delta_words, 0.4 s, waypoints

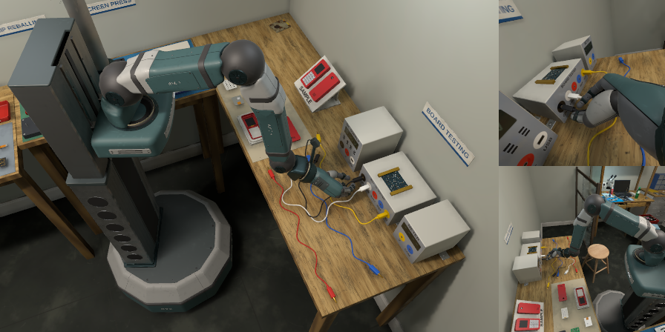R 282 1062 663, 73 53 44, 44 12 -89, 4, tips 15 34 124, 16 61 126, 7 43 74. Base. Camera 1908, -2 83 56, 100 2 0

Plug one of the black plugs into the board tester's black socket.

R down 4 tipaway 0t500501500i500499500m500500500 B500500500
